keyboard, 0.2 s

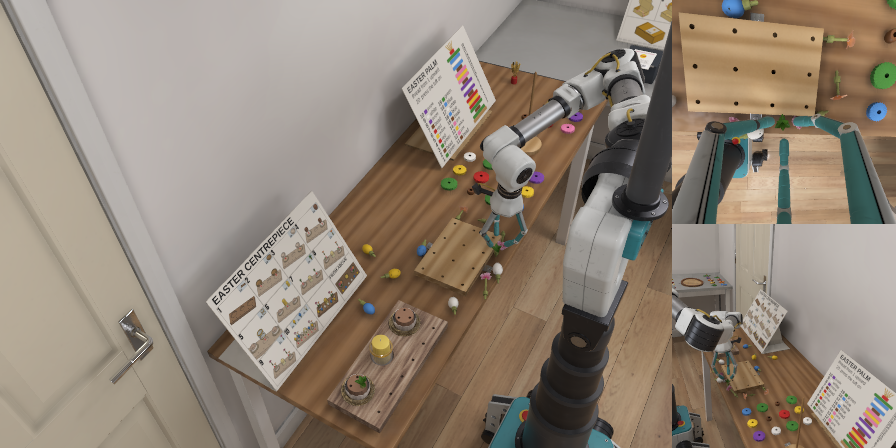R 315 1318 1214, -4 99 11, 87 -2 50, 34, tips 0 -23 200, 20 12 200, -20 12 200. Base. Camera 1388, -7 70 71, 100 10 0

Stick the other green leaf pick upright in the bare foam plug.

> f19
